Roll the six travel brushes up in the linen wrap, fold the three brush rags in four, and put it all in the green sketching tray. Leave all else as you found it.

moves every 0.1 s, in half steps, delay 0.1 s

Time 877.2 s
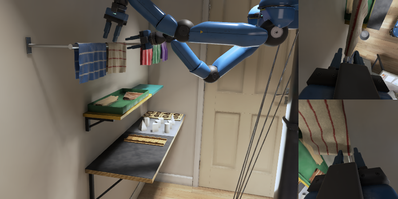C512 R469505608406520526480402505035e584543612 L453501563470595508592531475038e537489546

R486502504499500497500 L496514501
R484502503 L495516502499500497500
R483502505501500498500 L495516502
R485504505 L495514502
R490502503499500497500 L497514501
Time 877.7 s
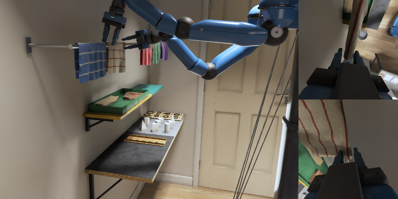C512 R465506609406523526478403506035e581540612 L452505563473596507592528474038e537487547

R493502502 L500508500501500498500
L500502500
hold
hold
L502500501
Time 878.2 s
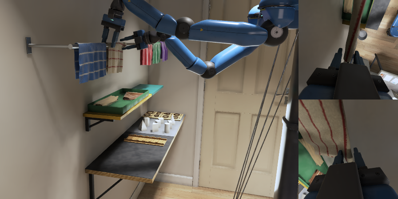C512 R463506609407524526477403506035e580539613 L451507563474596508593527474038e537487546

hold
hold
hold
hold
hold
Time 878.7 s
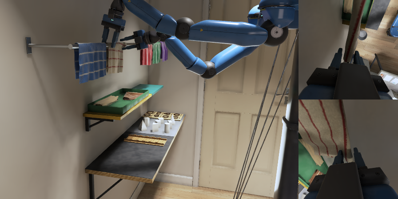C512 R463506609407524526477403506035e580539613 L452507563474596508593527474038e537487547

hold
hold
hold
hold
hold
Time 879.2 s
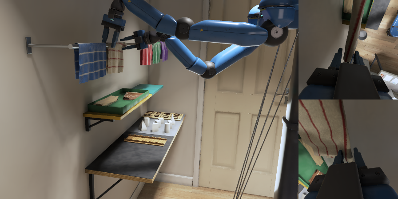C512 R463506609407524526477403506035e580539613 L452507563474596508593527474038e537487547

R500498500502500505500 L501498498500502500497
R500498500503500510497
R502498501504500514500
R502498501503500516496 L500500500498500499497
R500500500503500516500
